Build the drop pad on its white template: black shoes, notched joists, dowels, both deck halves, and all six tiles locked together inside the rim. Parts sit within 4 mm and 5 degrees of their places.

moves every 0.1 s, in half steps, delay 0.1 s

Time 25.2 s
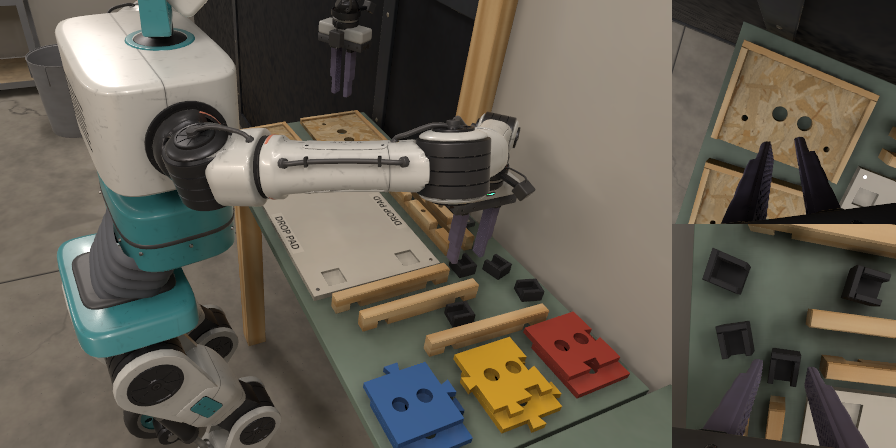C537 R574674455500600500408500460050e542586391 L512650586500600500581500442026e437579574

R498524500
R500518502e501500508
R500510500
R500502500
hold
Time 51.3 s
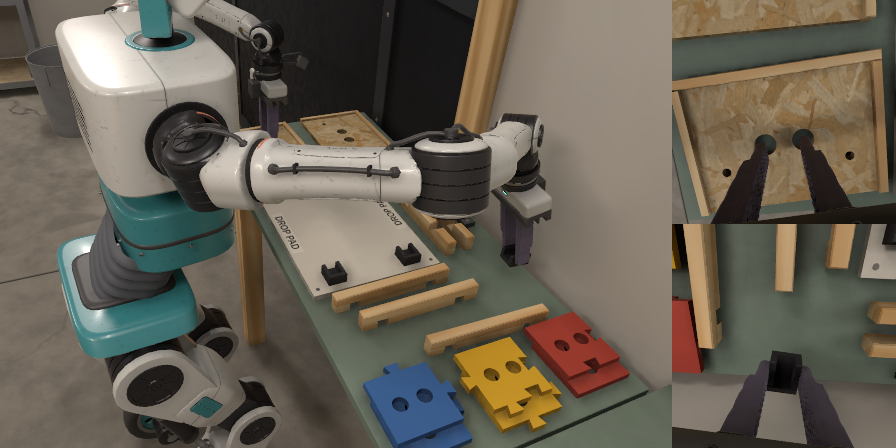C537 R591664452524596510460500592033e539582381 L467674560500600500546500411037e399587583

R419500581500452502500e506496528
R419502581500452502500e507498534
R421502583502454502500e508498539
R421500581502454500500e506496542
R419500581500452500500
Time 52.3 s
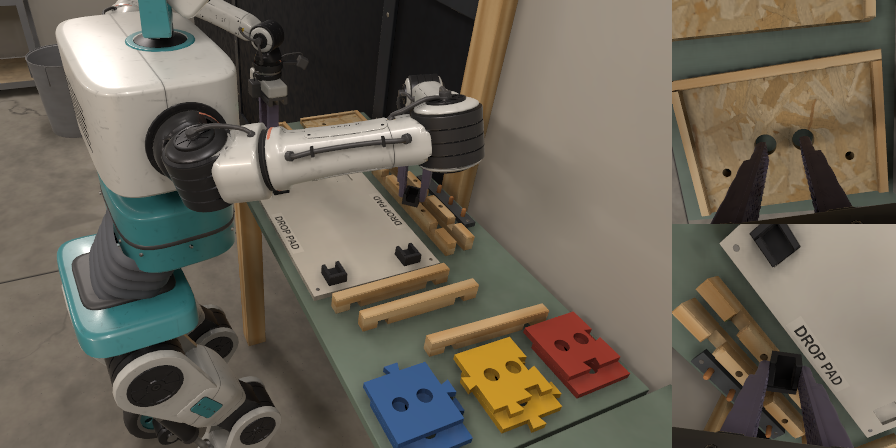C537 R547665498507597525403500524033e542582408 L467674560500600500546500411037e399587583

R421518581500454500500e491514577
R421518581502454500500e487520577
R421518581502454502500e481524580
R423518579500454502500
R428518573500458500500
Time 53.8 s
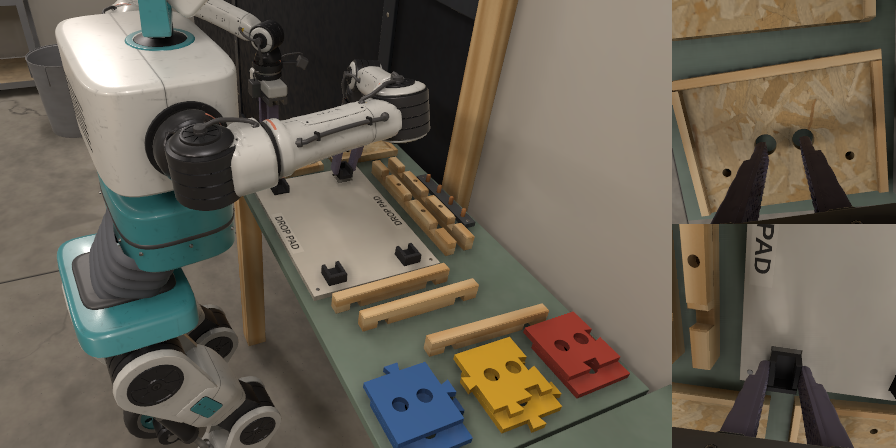C537 R514675532489597523409500459033e531593443 L467674560500600500546500411037e399587583

R500514500
R500510500
R500506500
hold
R500502500
hold
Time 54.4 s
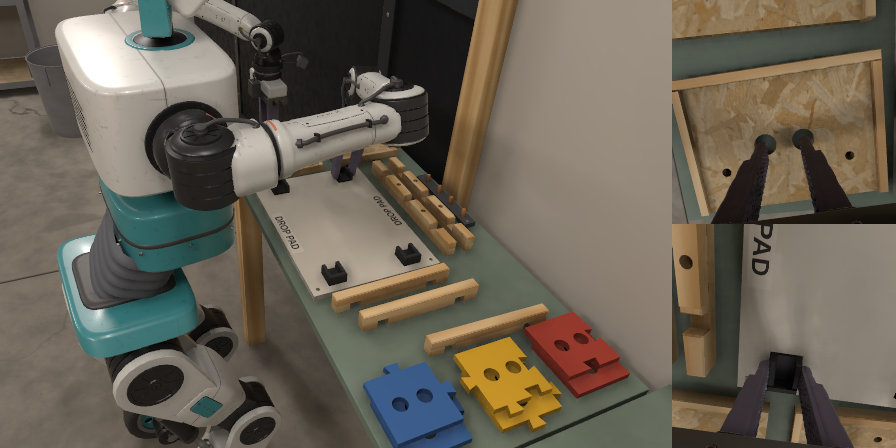C537 R514677532489597523409500459033e531594443 L467674560500600500546500411037e399587583

hold
R500502500500500500523
hold
hold
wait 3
R500496500
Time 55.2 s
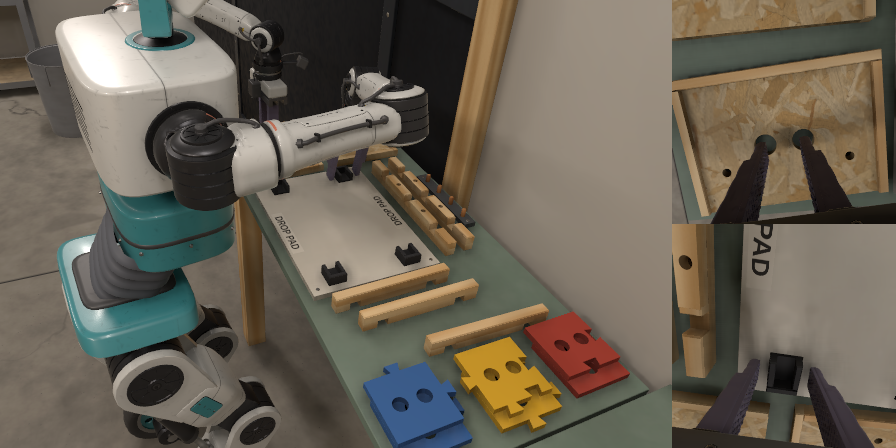C537 R514677532489597523409500459056e531595443 L467674560500600500546500411037e399587583

R500488500
R506474497
R517460490498500498500
R538458479494500497484
R561470464488500495500
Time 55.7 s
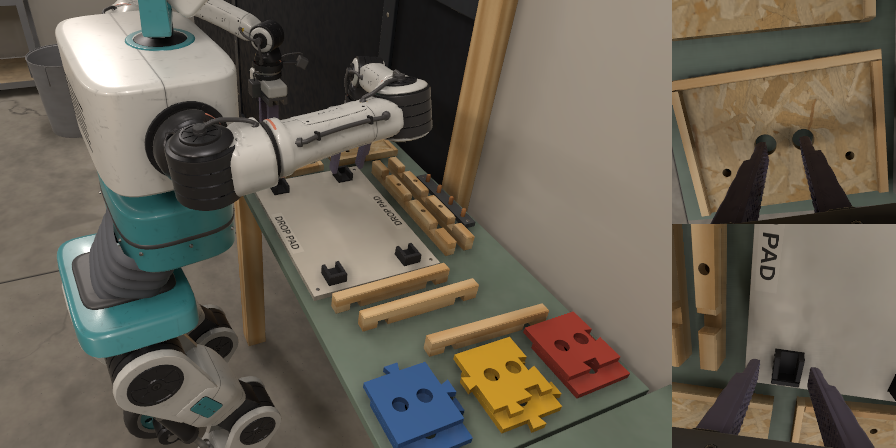C537 R519670529491597521409500459056e532590441 L467674560500600500546500411037e399587583

R580484453483500493500
R598496445481500492500
R599504443481500492500
R588510448481500492500
R569510460485500493500
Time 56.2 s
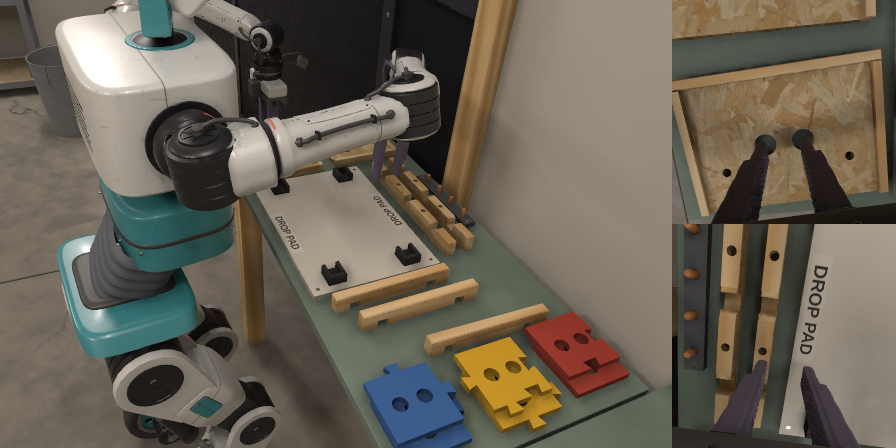C537 R543669515497600505409500459040e534589438 L467674560500600500546500411037e399587583

R544506474492500495500
R525504486496500496500
hold
hold
hold
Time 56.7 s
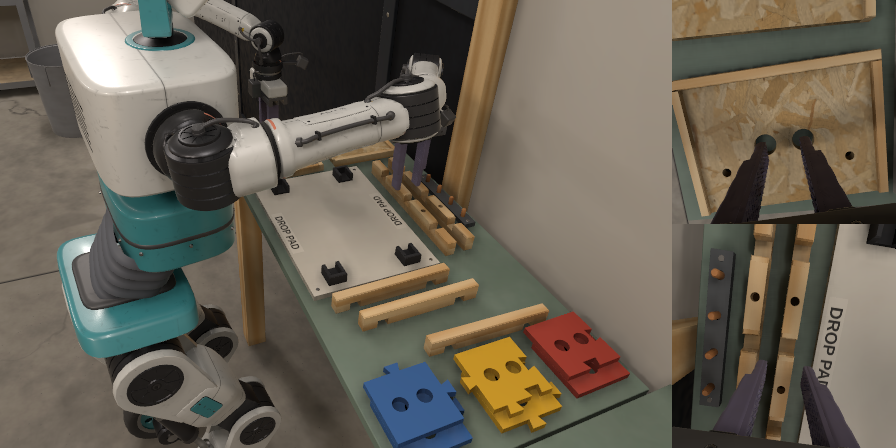C537 R550670511500600500409500459040e534590438 L467674560500600500546500411037e399587583

hold
R500508500
R500518500
R500526500
R500530500
R500526500
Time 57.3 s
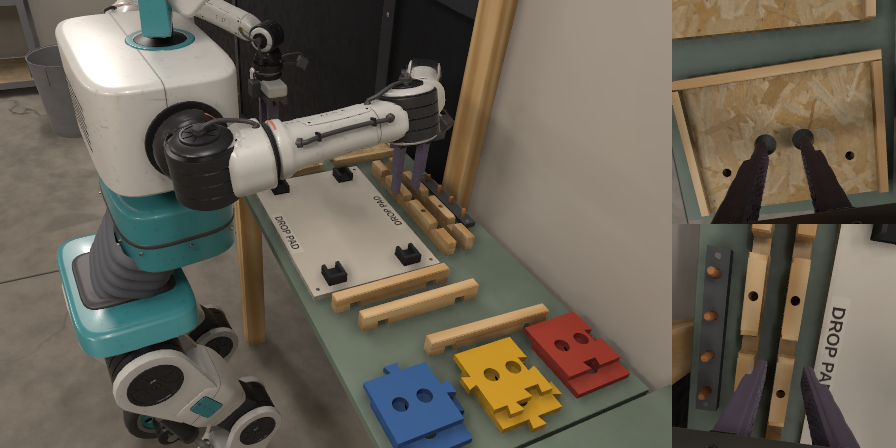C537 R550674511500600500409500459040e534593439 L467674560500600500546500411037e399587583

R500520500
hold
hold
R500500502500500498460
hold
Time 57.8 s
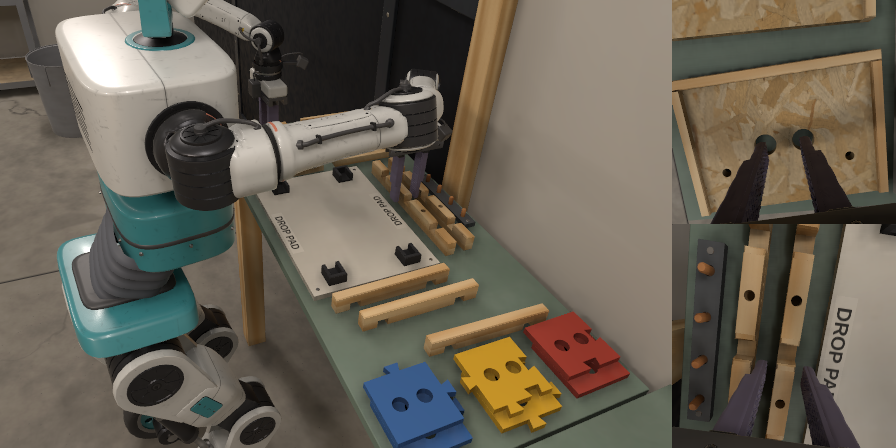C537 R550678511500600500409500459040e534594439 L467674560500600500546500411037e399587583

hold
hold
hold
hold
R500498500
R500490500
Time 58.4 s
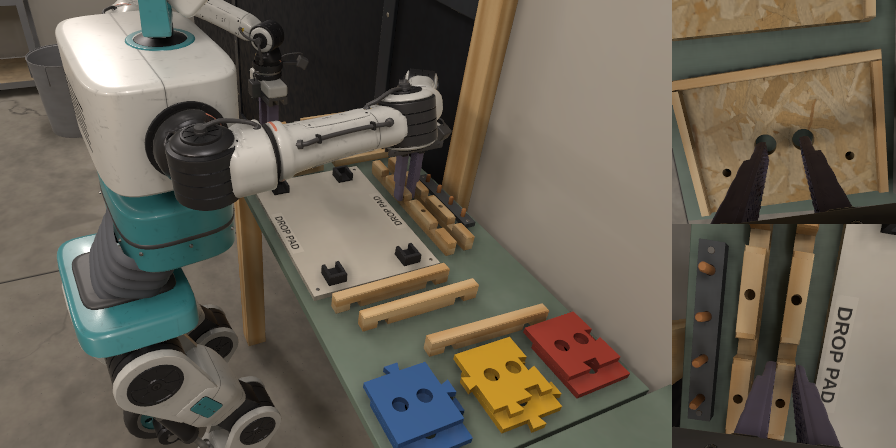C537 R550678511501600500409501459020e534594439 L467674560500600500546500411037e399587583

R498478498
R490460495e503472492
R477448490e505460484
R456454480e508458475
R435472472
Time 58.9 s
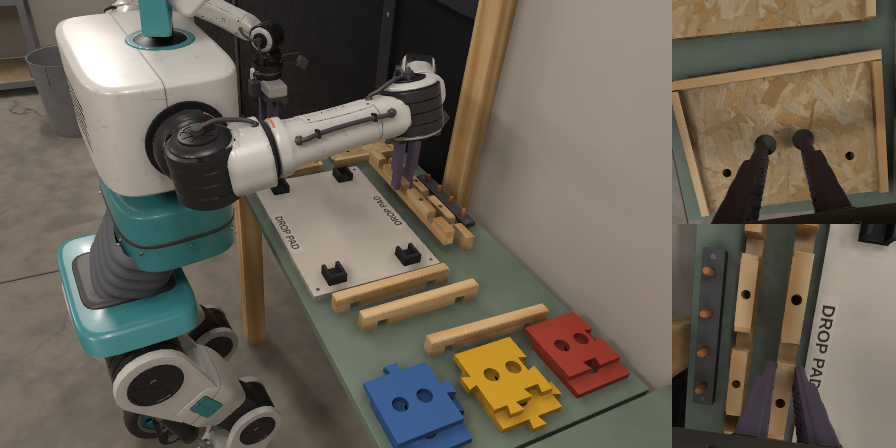C537 R544667509501600501409501459020e535586435 L467674560500600500546500411037e399587583

R429490466
R431504468498500502500
R448510477
R469508487
R485504493
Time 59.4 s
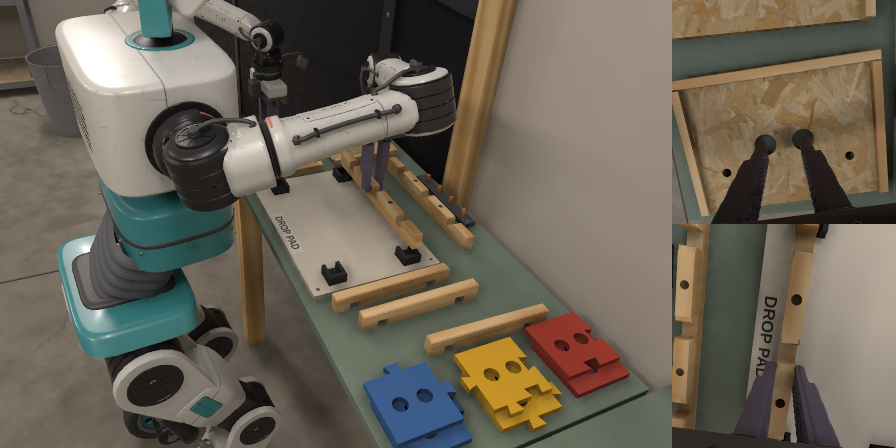C537 R529668502500600500409501459020e537582429 L467674560500600500546500411037e399587583

hold
hold
R500504502
R500510502
R500512500
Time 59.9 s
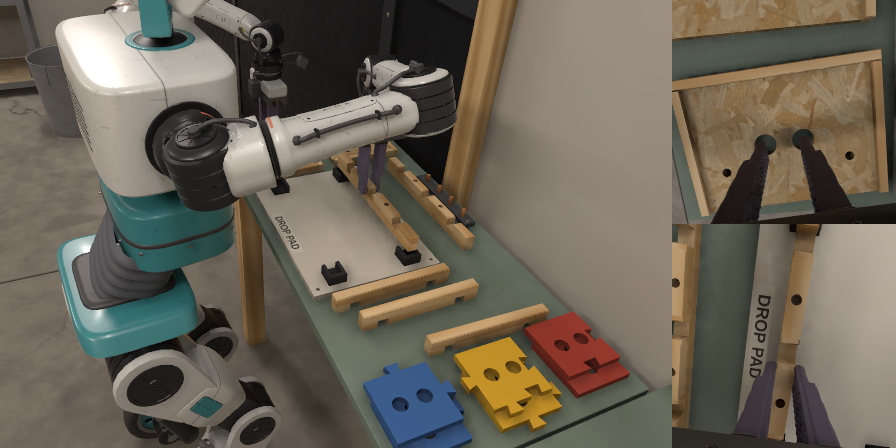C537 R528669502500600500409500459020e537583429 L467674560500600500546500411037e399587583

R500510500
R498514500
R500516500
R500516500
R500512500
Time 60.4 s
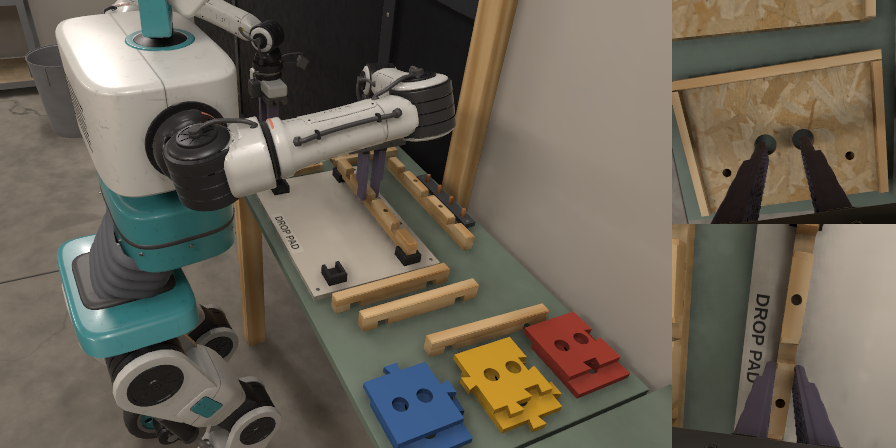C537 R528673502500600500409500459020e537585430 L467674560500600500546500411037e399587583

R500506500
hold
hold
R500502500500500500520
hold
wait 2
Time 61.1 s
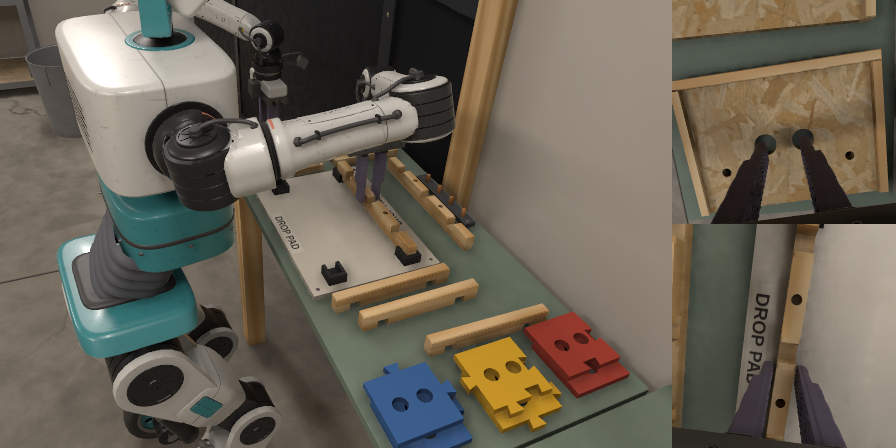C537 R528674502500600500409500459040e537585430 L467674560500600500546500411037e399587583

hold
hold
R500494500
R500484500
R506464499
R518442500502500502500
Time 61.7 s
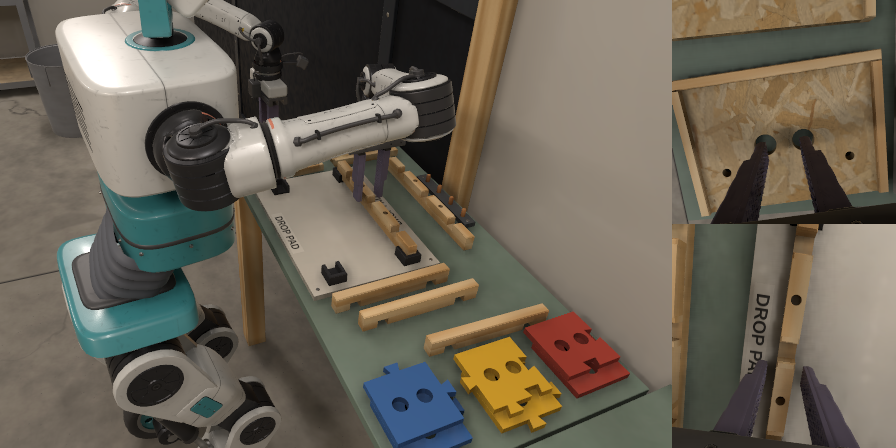C537 R528670502500600500409500459040e537584429 L467674560500600500546500411037e399587583

R541440504508500503500
R565458504513500507500
R587482504515500509500
R601504507519500508500
R603522507519500508500
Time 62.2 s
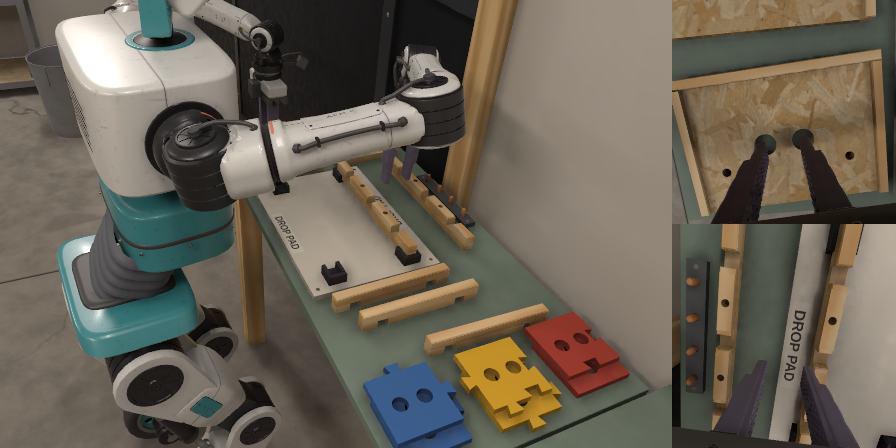C537 R548661503494599513409500458040e540585421 L467674560500600500546500411037e399587583

R595536506517502507500
R573538506514502505500
R549528504510500501500
R526514502504500500500
R508504501502500500500
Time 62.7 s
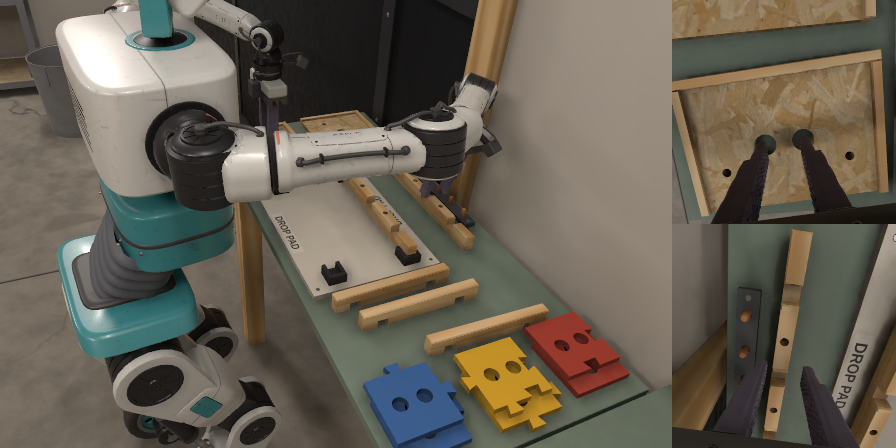C537 R565669504489597523409500459040e541594420 L467674560500600500546500411037e399587583

hold
hold
hold
R500510502
R500520500
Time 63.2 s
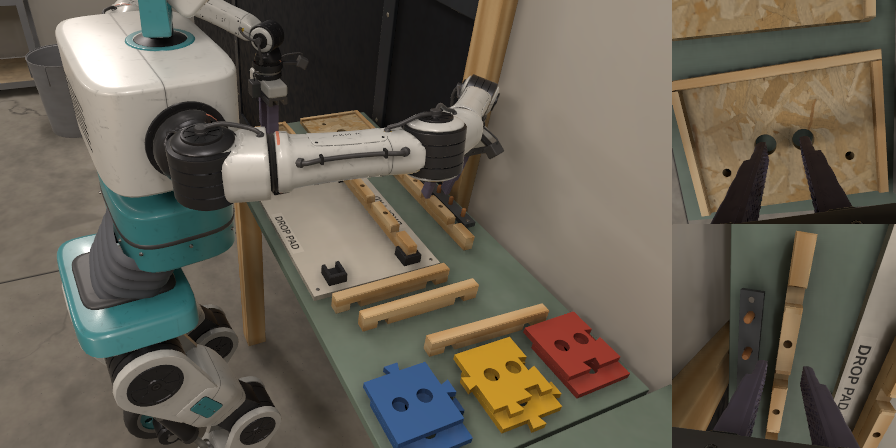C537 R565669504489597524409500459040e541595420 L467674560500600500546500411037e399587583

R500528500
R500532500
R500528500
R500520500500500500461
R500510500
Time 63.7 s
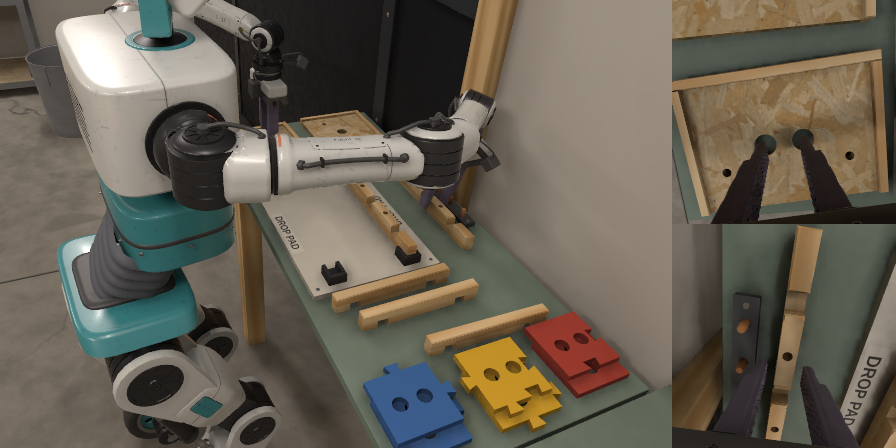C537 R565677504489597524409500459040e541599421 L467674560500600500546500411037e399587583

hold
hold
hold
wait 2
R500492500
R500480498
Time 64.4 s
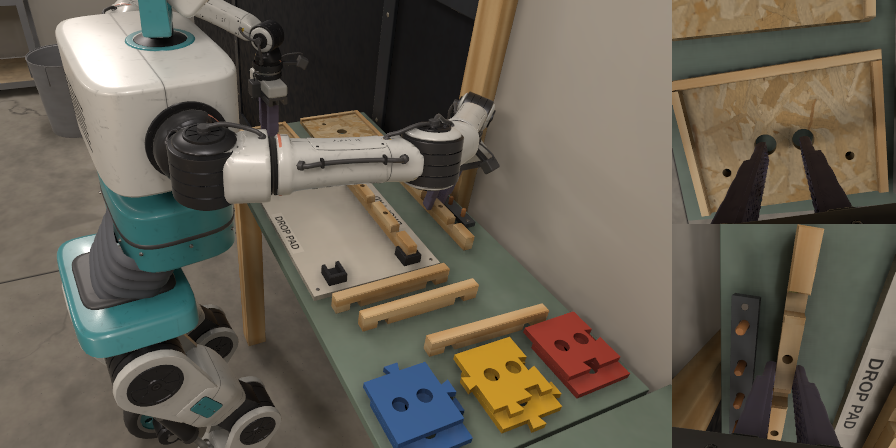C537 R565677504489597523409500459020e541599421 L467674560500600500546500411037e399587583

R490458495e503468488 Le500498500
R475442490
R452436478
R431440468
R414456459
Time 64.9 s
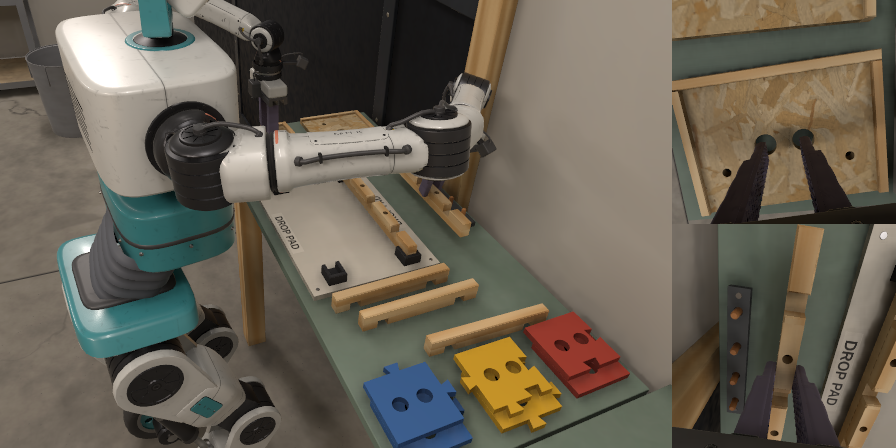C537 R558664500490597524409501459020e542588411 L467674560500600500546500411037e399587583

R402474455
R397490453
R397502453
R397514453e497488464
R397520453
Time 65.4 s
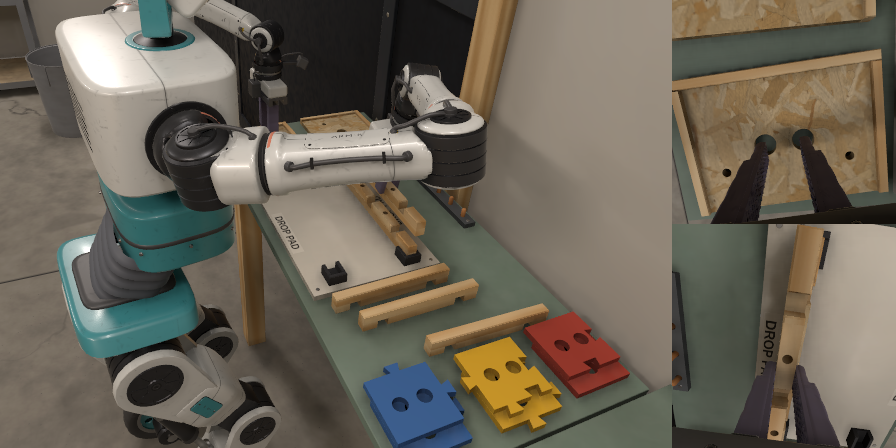C537 R530660488490597524409501459020e542583397 L467674560500600500546500411037e399587583

R397522453
R400522455
R408520458
R422520463e500500502
R446516475e501498506
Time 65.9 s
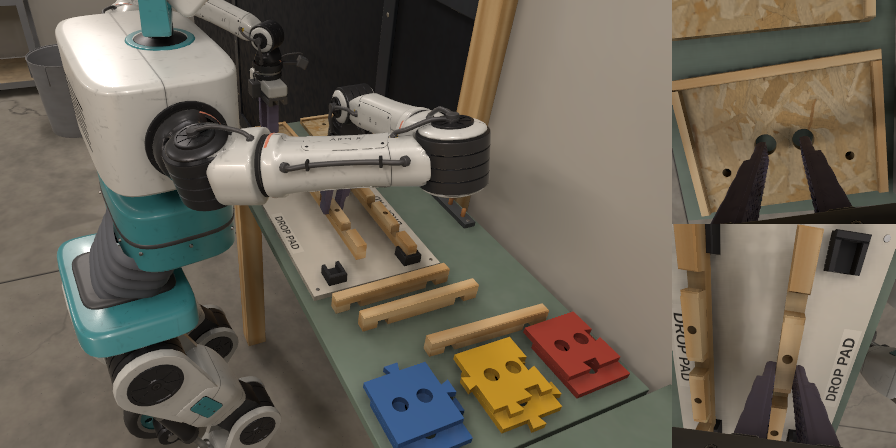C537 R503666476490597524409501459020e542583394 L467674560500600500546500411037e399587583

R467508485
R483504493
hold
hold
hold
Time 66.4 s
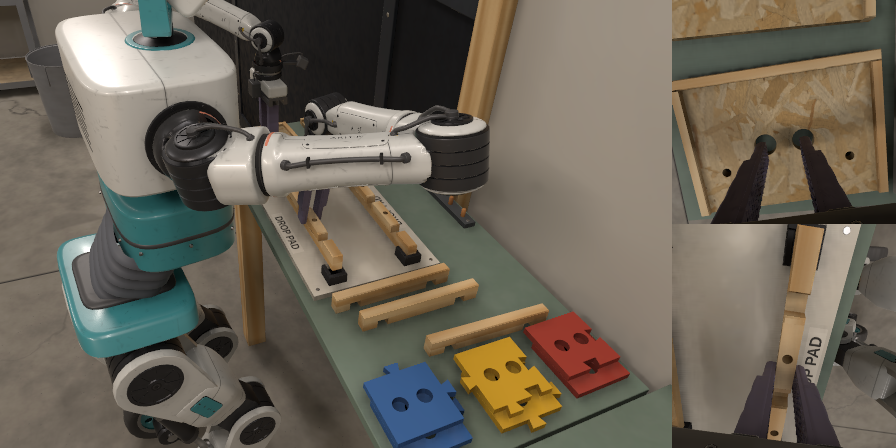C537 R497668473489597523409500459020e542583395 L467674560500600500546500411037e399587583

R502502500
R502508500
R500510500
R498510500
R500514500
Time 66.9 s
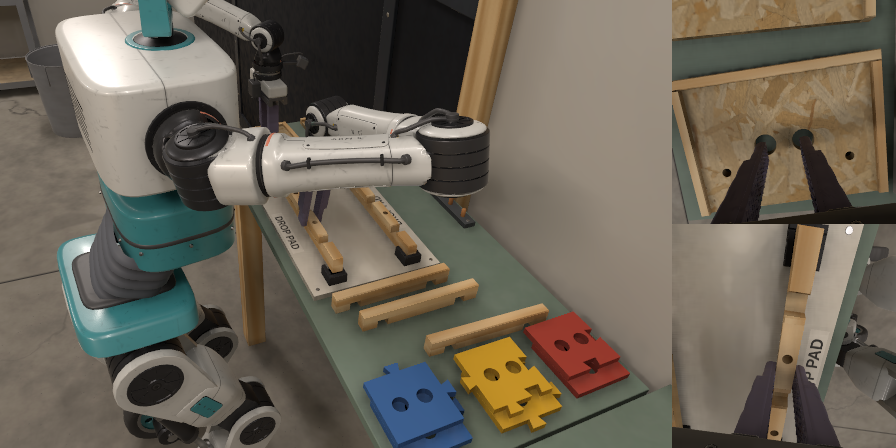C537 R497670473489597524409500459020e542584395 L467674560500600500546500411037e399587583

R500518500
R500516500
R500512500
R500506500
hold
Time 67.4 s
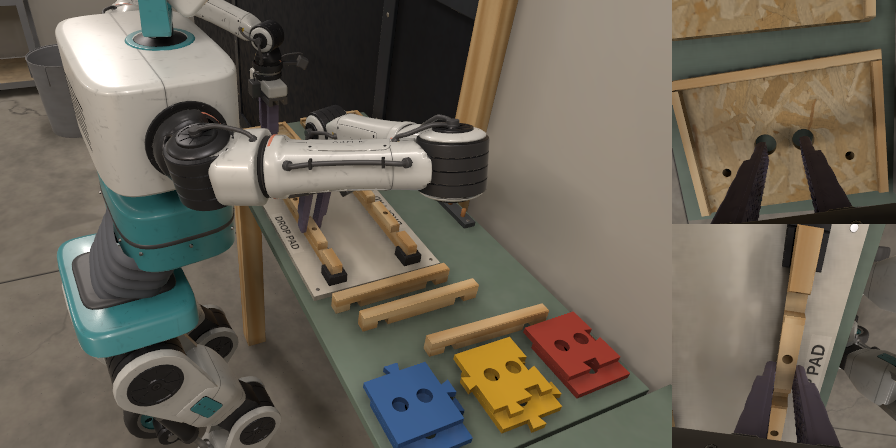C537 R497673473489597524409500459020e543587396 L467674560500600500546500411037e399587583

hold
R500502500500500500520
hold
hold
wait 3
R500496500
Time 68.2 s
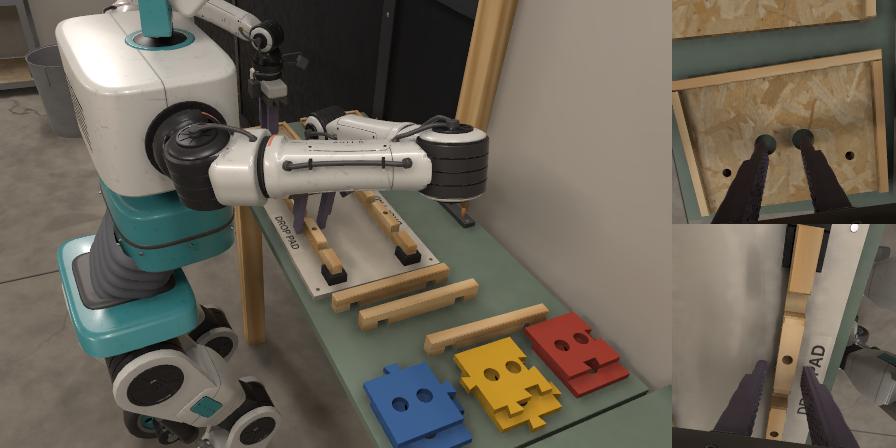C537 R497673473489597524409500459040e543587396 L467674560500600500546500411037e399587583

R500488500
R506472495500496498500
R515456489498490498500
R532454473496480498494
R554468453496468498500
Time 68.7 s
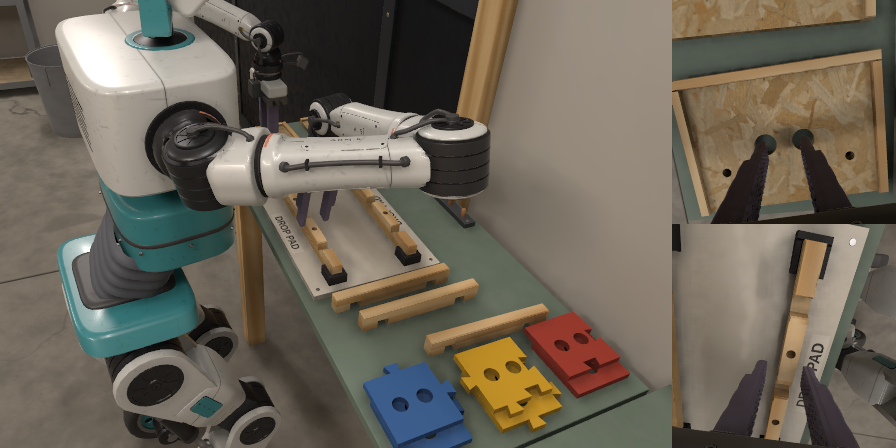C537 R501665470489597521413500451040e541583390 L467674560500600500546500411037e399587583

R573484437494458497500e483500417
R586496426493448495500e477506426
R591504420491444493500e478512432
R593508417493444491500e477514442
R593512419493442491500
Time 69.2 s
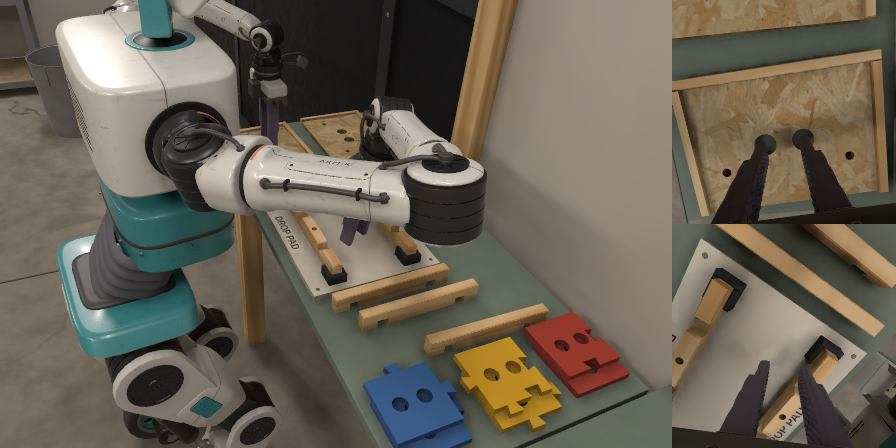C537 R524664449486598510445501417034e535585368 L467674560500600500546500411037e399587583

R593512419493442491500
R595512417495444488500
R595512417497442488500
R595512417497442488500
R595512419497444488500e477506466
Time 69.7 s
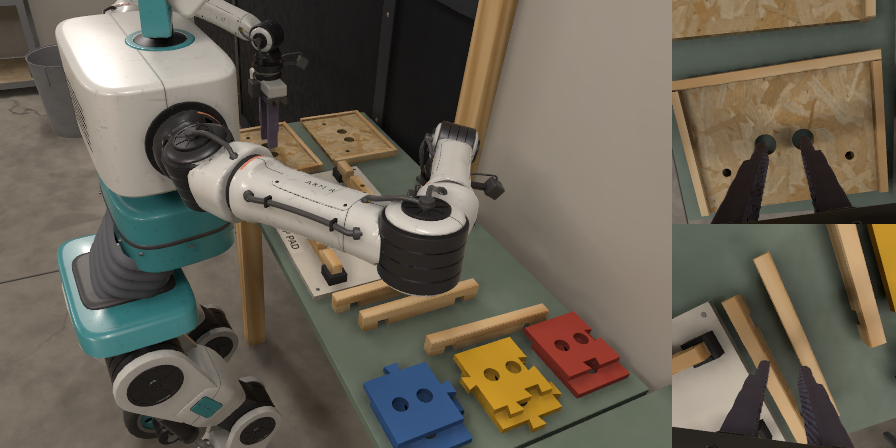C537 R549667427492600501496501400034e528590356 L467674560500600500546500411037e399587583

R590512424499446488500e480502474
R582512432501452488500
R563510446499462492500
R541506464499474494500
R522504482500486496500
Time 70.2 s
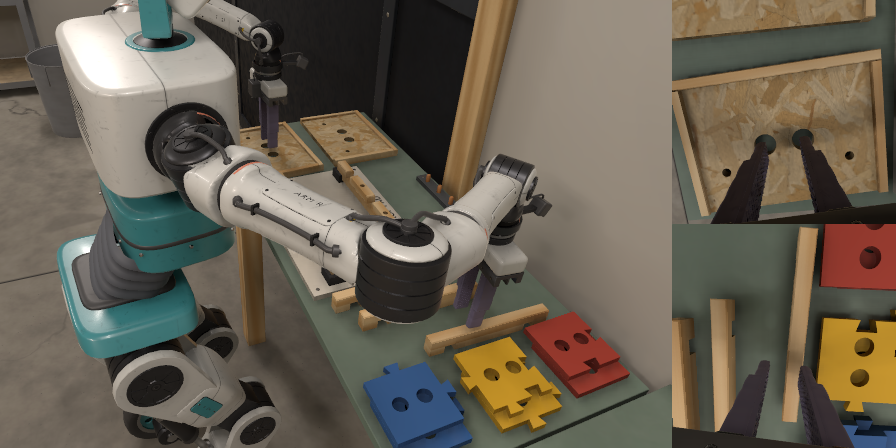C537 R568669410499600500535501406034e524592350 L467674560500600500546500411037e399587583

hold
R502500500
hold
hold
R500508500
R500518500
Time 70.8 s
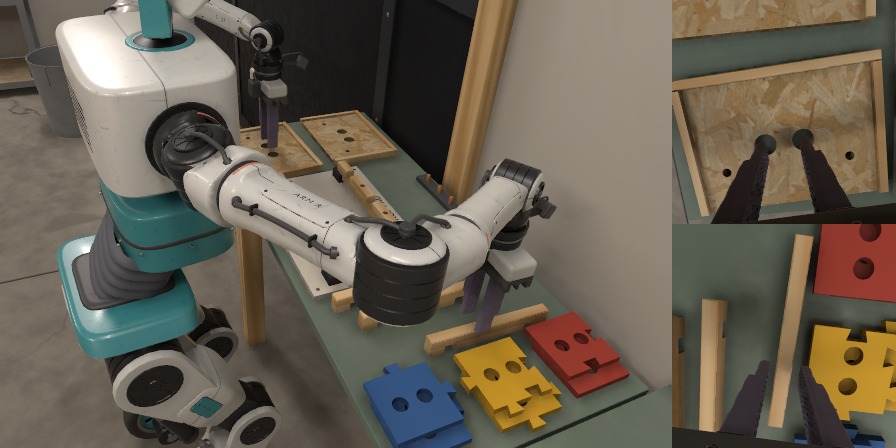C537 R569670409500600500537500407034e523592350 L467674560500600500546500411037e399587583

R500528500
R500532500
R500526500
R500518500500500500466
R500510500
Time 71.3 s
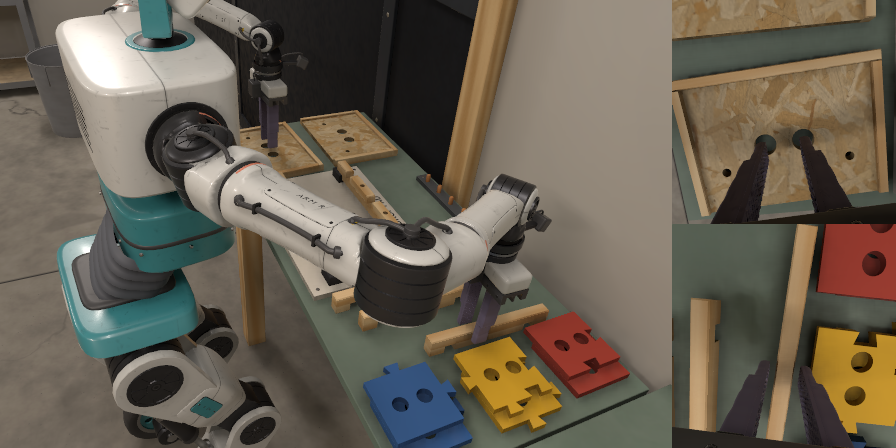C537 R569677409500600500537500407034e524593351 L467674560500600500546500411037e399587583

hold
hold
hold
hold
R500498500
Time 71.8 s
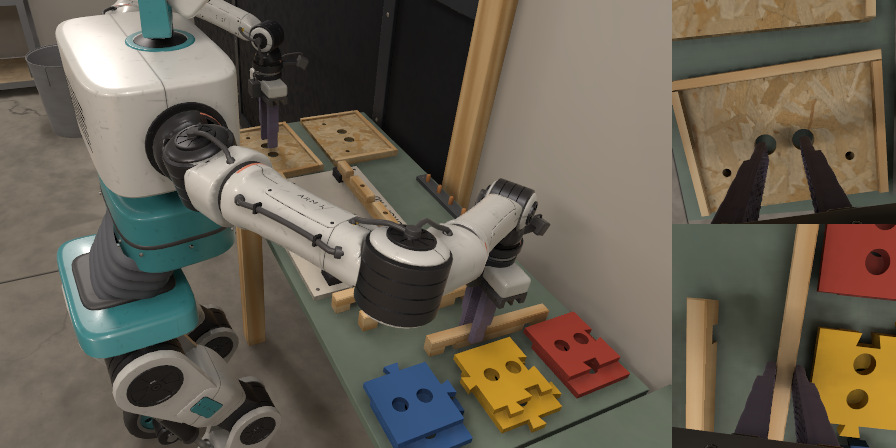C537 R569677409500600500537500407019e524593351 L467674560500600500546500411037e399587583

R500490500
R500480502
R493460511
R482444520
R465438537
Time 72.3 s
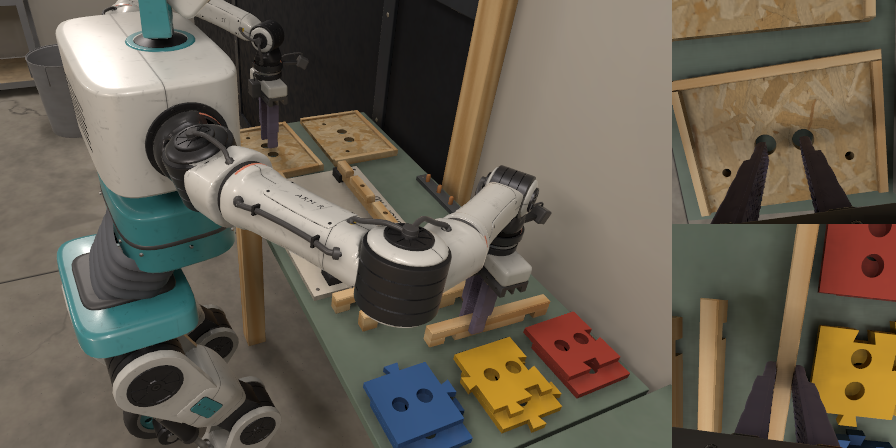C537 R567669411500600500537500407019e524592351 L467674560500600500546500411037e399587583

R451440557500498500500
R438456572e518476524
R431474580e525474536
R427488583500498500500e530478546
R425496583e533482555
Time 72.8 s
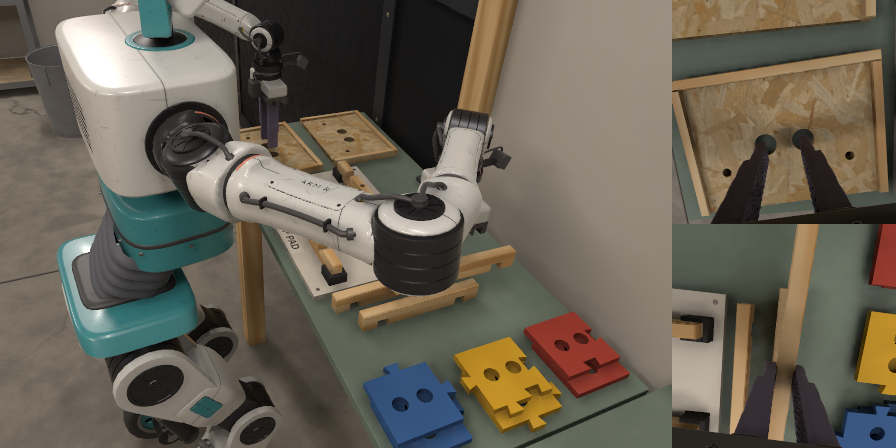C537 R550659431501600499538499408019e530586359 L467674560500600500546500411037e399587583

R427500583502498502500e532478563
R427502583e532482571
R427500583e531484578
R427500583502498500500e528484586
R427500583e522482592
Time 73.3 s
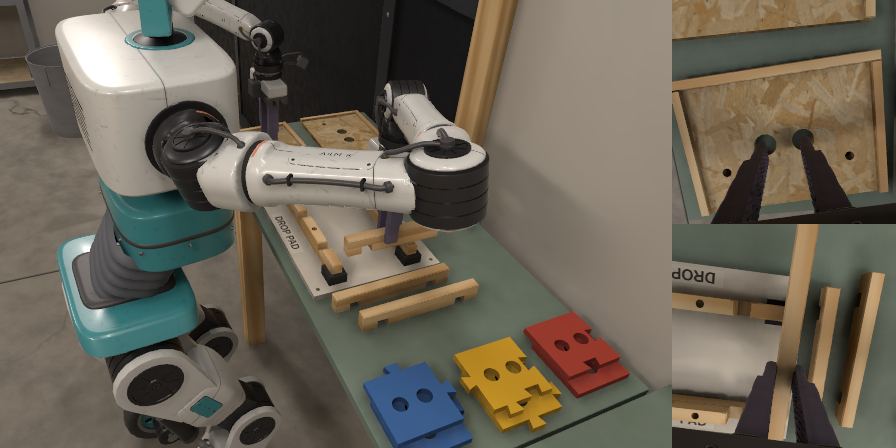C537 R530659454501600499540499408019e539581381 L467674560500600500546500411037e399587583

R427498583500498502500e515480603
R429500583500498502500
R431502582
R434508574
R445516561502498500500
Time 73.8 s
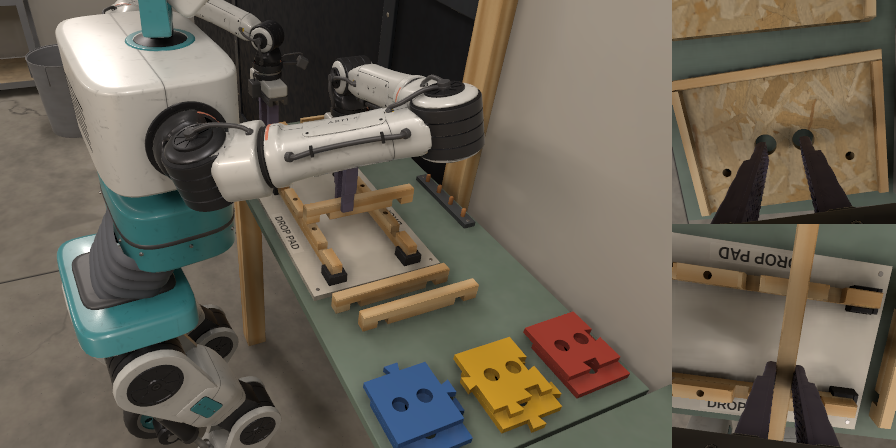C537 R510660477500600499541499409019e541578410 L467674560500600500546500411037e399587583

R462520544
R478518528
R491510513
hold
hold
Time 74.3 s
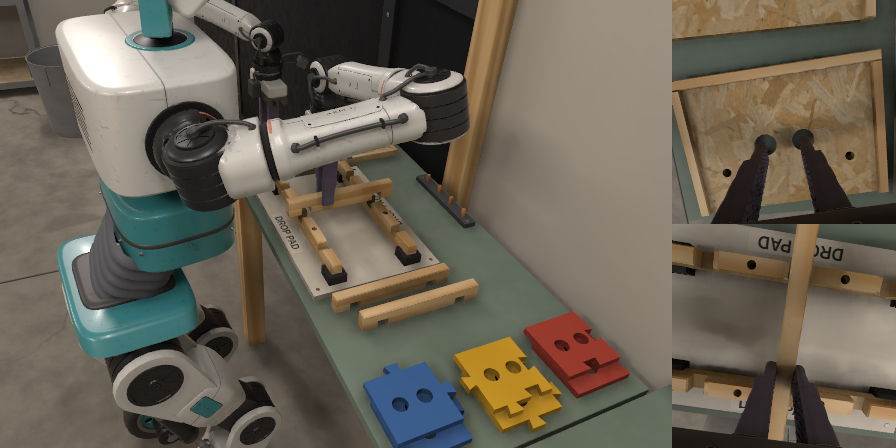C537 R504664484500600500541500409019e540580419 L467674560500600500546500411037e399587583

hold
hold
R500510500
R500520498e500502502
R500522500
R500520500
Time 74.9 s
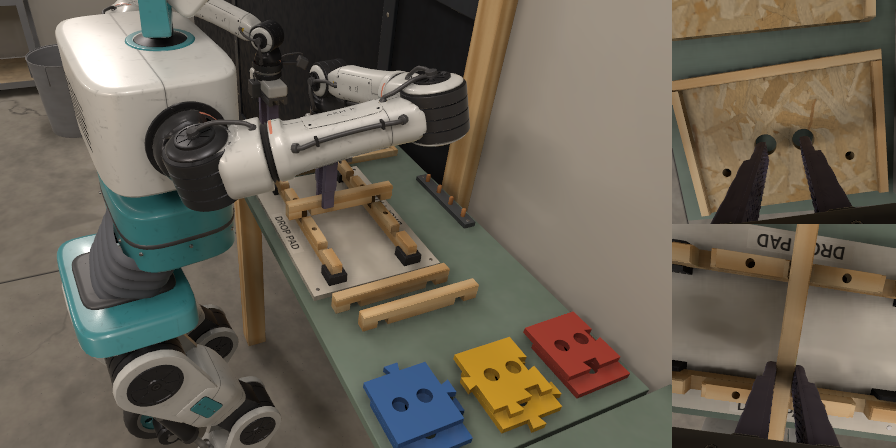C537 R505666483500600500541500409019e540580420 L467674560500600500546500411037e399587583

R500516500
R500514500
R500516500
R500520500
R500518500
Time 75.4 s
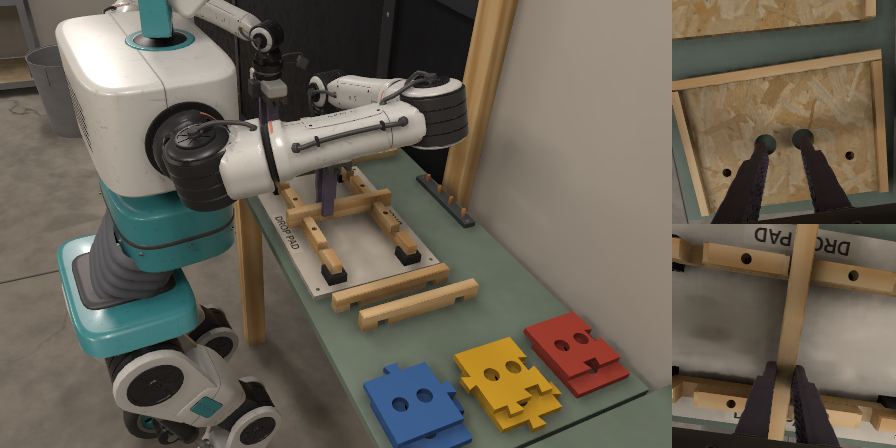C537 R504671483500600500541500409019e540583421 L467674560500600500546500411037e399587583

R500514500
hold
hold
R500504500500500500515
hold
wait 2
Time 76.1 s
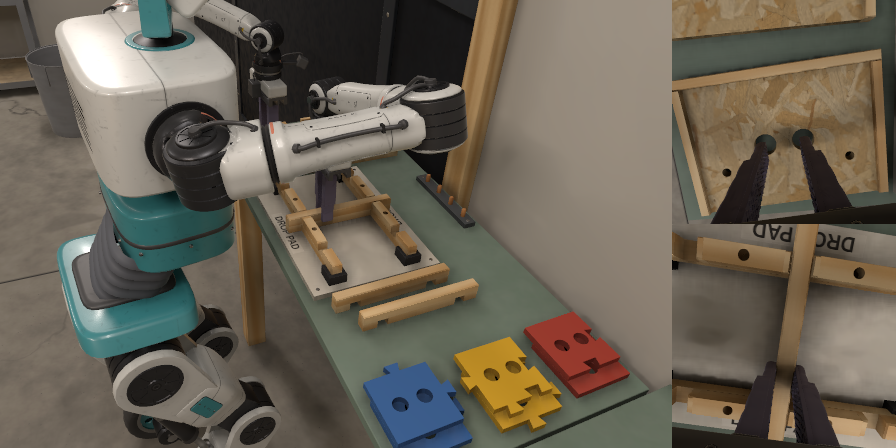C537 R504674483500600500541500409019e540584421 L467674560500600500546500411037e399587583

hold
hold
R500496500
R500488500
R502476498
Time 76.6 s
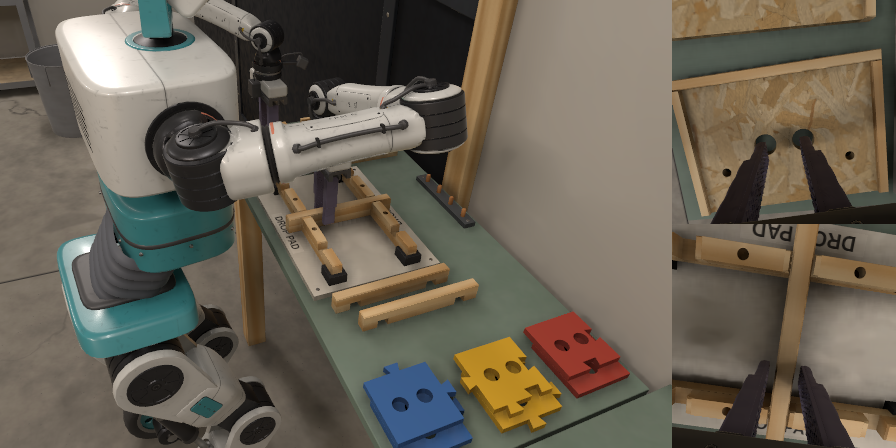C537 R504673483500600500541500409034e540584421 L467674560500600500546500411037e399587583

R505454490
R510438479500500500506
R520450458
R531470437
R539488420e506494405
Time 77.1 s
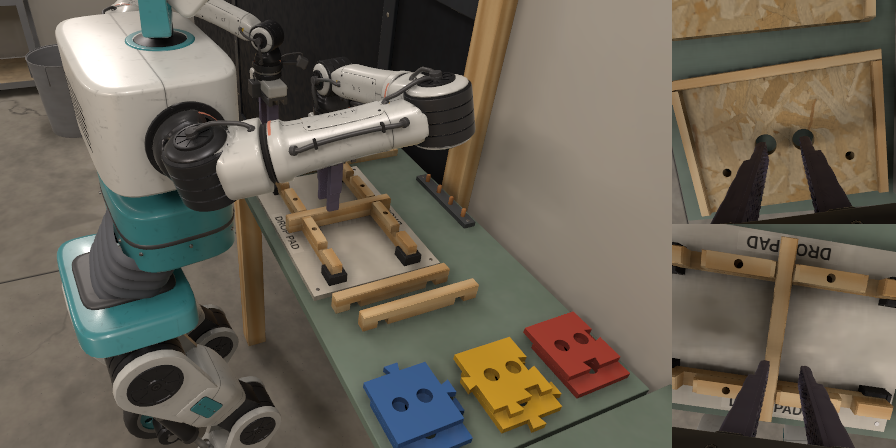C537 R508661476500600500541500409034e541578408 L467674560500600500546500411037e399587583

R544502412e501502394
R544516410e494514392
R546522410e486522391
R546522408e477524394
R544522410
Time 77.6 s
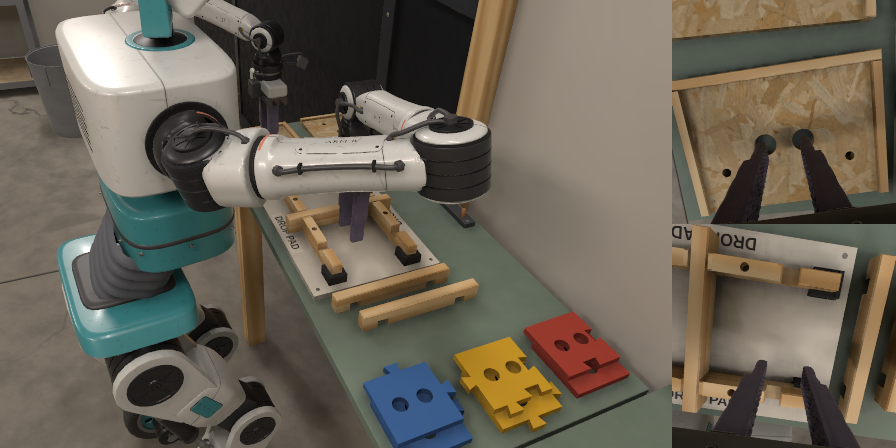C537 R520664452500600501541501409040e538582377 L467674560500600500546500411037e399587583

R539522418
R534522429
R524516450
R515510471
R507504487
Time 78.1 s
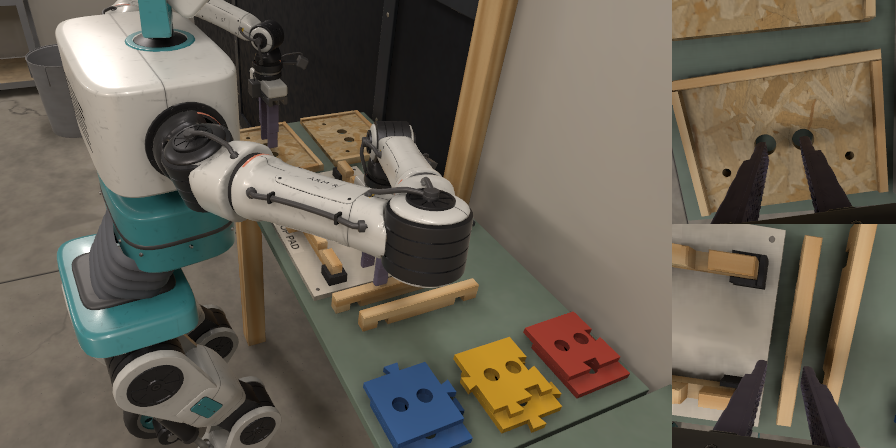C537 R529669433500600501541500409040e529589358 L467674560500600500546500411037e399587583

hold
hold
hold
hold
R500510500
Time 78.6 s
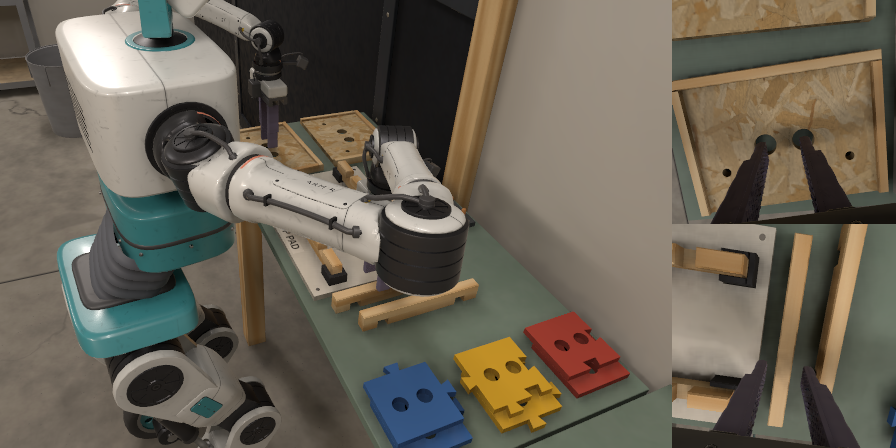C537 R529669432500600500541500409040e529589358 L467674560500600500546500411037e399587583

R502520502
R502528502
R500530500
R500526500
R500518500
